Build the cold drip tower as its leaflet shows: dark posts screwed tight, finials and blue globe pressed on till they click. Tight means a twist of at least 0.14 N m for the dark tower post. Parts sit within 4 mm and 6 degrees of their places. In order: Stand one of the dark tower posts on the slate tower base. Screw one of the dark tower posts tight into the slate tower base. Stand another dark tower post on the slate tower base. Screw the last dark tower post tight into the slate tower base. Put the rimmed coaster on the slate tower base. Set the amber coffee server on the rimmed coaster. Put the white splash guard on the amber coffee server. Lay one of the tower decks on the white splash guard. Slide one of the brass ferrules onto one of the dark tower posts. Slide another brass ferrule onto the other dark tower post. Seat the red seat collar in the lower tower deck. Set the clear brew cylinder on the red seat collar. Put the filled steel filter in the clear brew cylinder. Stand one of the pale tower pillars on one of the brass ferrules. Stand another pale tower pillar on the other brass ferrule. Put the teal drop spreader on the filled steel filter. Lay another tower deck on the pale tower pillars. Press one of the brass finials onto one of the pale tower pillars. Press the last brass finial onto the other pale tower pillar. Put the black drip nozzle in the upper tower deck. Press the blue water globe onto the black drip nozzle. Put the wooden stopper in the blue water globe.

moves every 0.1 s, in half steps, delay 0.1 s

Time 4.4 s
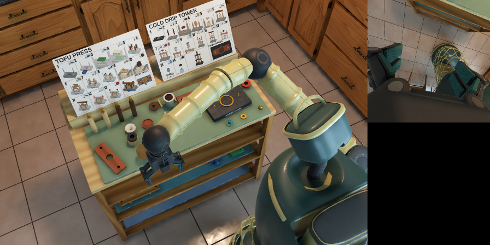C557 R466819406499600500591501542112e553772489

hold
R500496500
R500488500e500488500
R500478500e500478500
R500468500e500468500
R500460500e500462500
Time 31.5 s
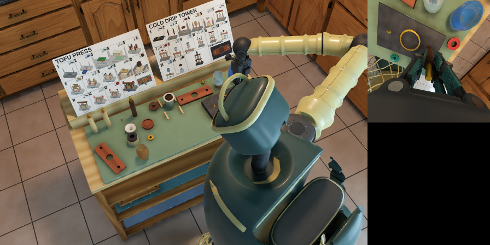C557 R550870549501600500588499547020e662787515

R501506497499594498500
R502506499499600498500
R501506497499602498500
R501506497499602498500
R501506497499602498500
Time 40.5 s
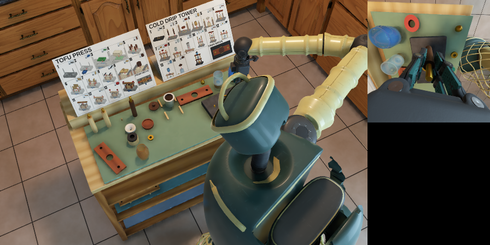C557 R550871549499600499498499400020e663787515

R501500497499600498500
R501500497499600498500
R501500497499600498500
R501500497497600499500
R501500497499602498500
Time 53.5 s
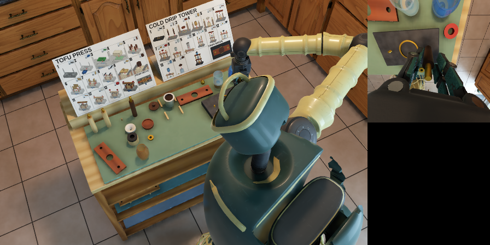C557 R551871549501600500597499524033e662787515

R499500498500400500500
R499498498500434500500
R499498498500476500500
hold
R498500501500500500476
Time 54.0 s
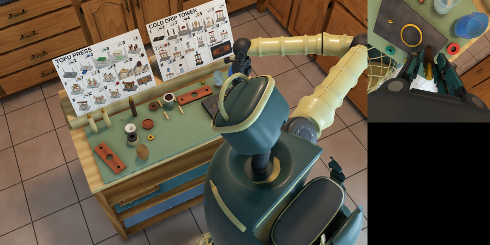C557 R551871549502600500567499574033e662787515

hold
hold
hold
R501498497500502500500
R501498497500524500500
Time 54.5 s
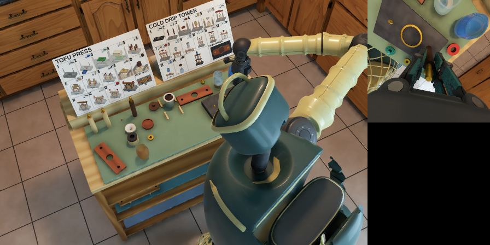C557 R550871549501600500567499574020e662787515

R501498497500550500500
R501498497500574500500
R501498497500590500500
R501498497499600498500
R501498497499600498500
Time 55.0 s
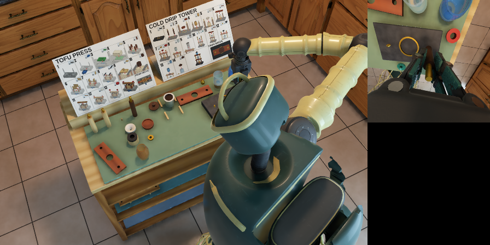C557 R550871549501600499599499512020e662787515

R501498497499604498500
R501498497499606498500
R501498497499604498500
R501498497499600498500
R501498497499598498500
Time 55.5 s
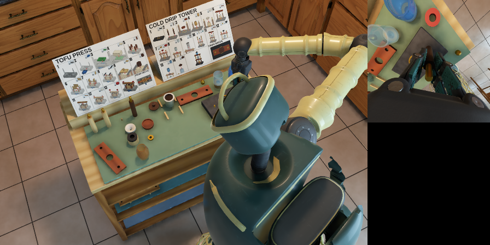C557 R550871549499600499566500425020e663788515

R501498497499602498500
R501498497499600498500
R501500497497586499500
R501500497497570499500
R501500497499542498500
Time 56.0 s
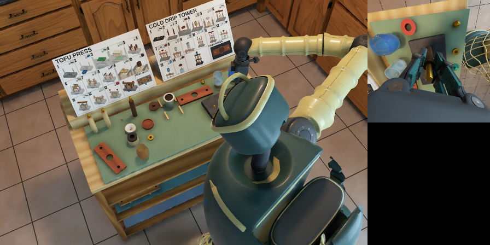C557 R550871549499600499489499401021e663788515

R499498498500514500500
hold
hold
R501498497500504500513
hold
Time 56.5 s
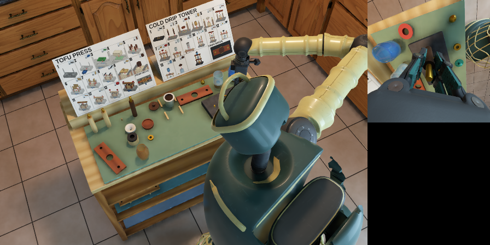C557 R550872549499600499484499401022e663788514

hold
hold
R497492499
R497476499
R497450499
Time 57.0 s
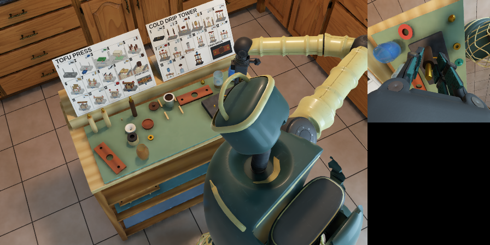C557 R550869549499600499483499402033e664788514

R497422499
R488416496499496498500
R473432495499490498500
R456454495500482500500
R440474492500474500500
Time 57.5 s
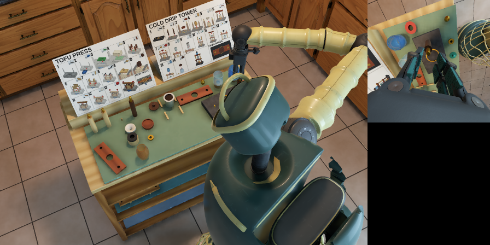C557 R545851548499600499490499401033e661784516

R424486489500470500503e433436551
R408494486500470500503e412428557
R392502483500468500500e394422561
R390500484500468500500e394432555
R392498483499466503500
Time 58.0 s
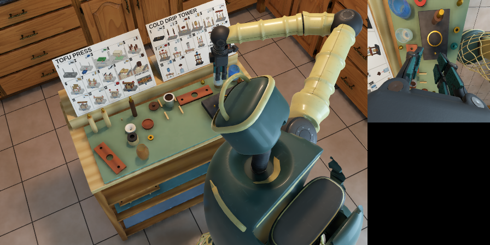C557 R520849545501600499519499402036e636764531

R394498483499464503500
R395500485501464502500
R393500485501464502503
R392500483501464502500
R393498485501464502500
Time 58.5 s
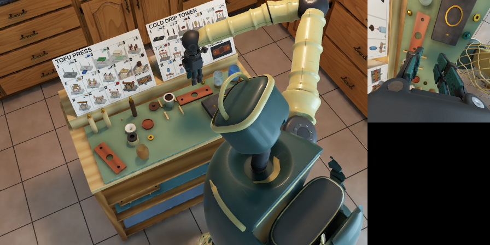C557 R490849540501600499552499414039e603752540

R395500485501466502500
R395500487501464502500
R395500487501464504500
R395498485499464504500e401506503
R395498485499464503503e400510500
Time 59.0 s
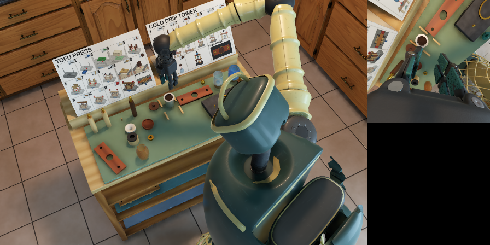C557 R461849536500600499578499437039e573749542

R393500485501464502500e399510496
R393500485501464502500
R395500485501464502500
R397502486501466502500
R402502486501466502500
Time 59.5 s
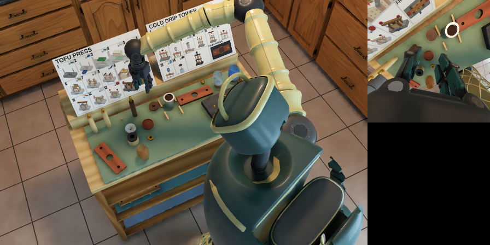C557 R432850532501600499594499467042e545752539

R418510491501472502500
R447524495501482502500
R476530498
R494526500501498502500
R497516499
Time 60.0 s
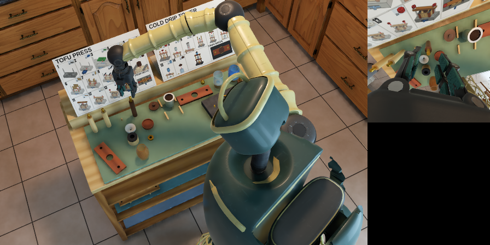C557 R419856530501600499598499482042e532758536

R497510499
R500504500
R503502501
hold
hold
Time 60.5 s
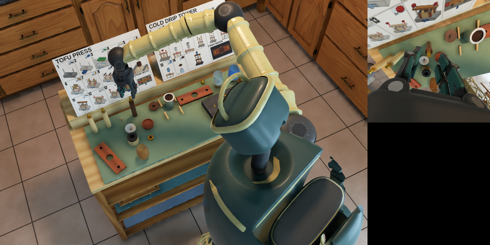C557 R419857530500600499598500482042e531758536

hold
R502514499
R503534501
R503554501
R501562502
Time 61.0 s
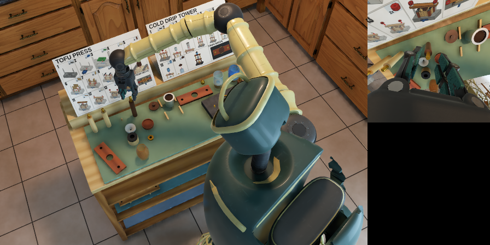C557 R419864530500600499598499482042e530762537

R498562501
R499556498
R501540497
R500524500
R500512500
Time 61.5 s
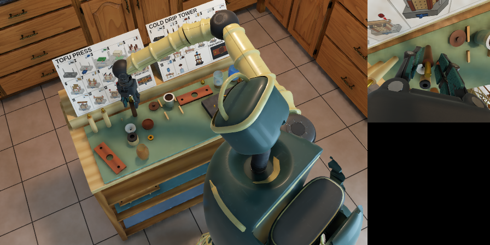C557 R419877530500600499598499482042e528769537

R502506499
R500502500
hold
R499500498500500500467
hold
hold
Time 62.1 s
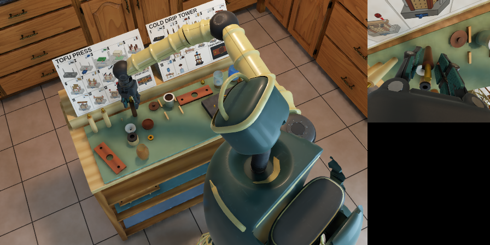C557 R419878530500600499598500482038e528770537

hold
hold
hold
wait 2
R500490500
R500478500
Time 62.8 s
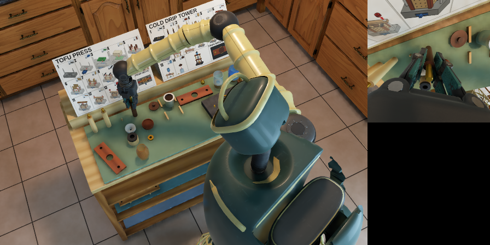C557 R419878530500600499598500482020e528769537

R500466500
R499458498
R499450498
R500452500
R500462500
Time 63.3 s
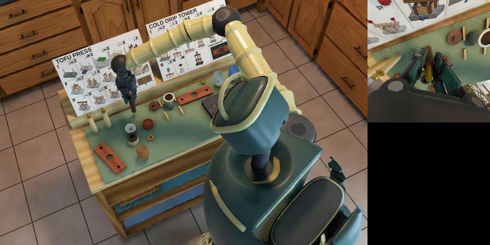C557 R419867530500600499598500482020e530764537

R499478498
R499490498
hold
hold
hold
R508498499502496499500
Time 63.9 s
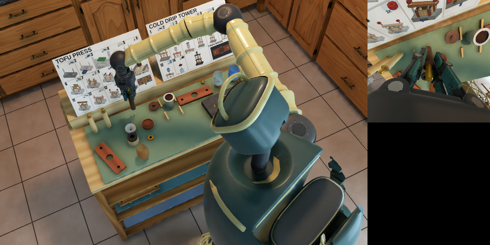C557 R419863530500600499598500482020e531762537

R519494500502492499500
R537490502501488502500
R552486503498484501500
R566486500498478501500
R575486501500476500500
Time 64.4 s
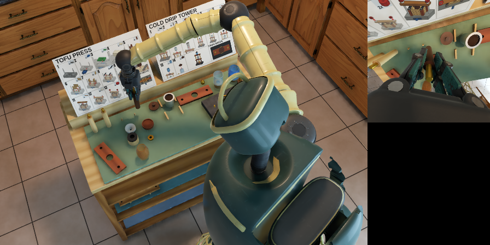C557 R429861531500600500600500493020e542759540

R584486502499472498500
R594484500499468498500
R598488501499466498500
R599488503499466498500
R601490502499466498500
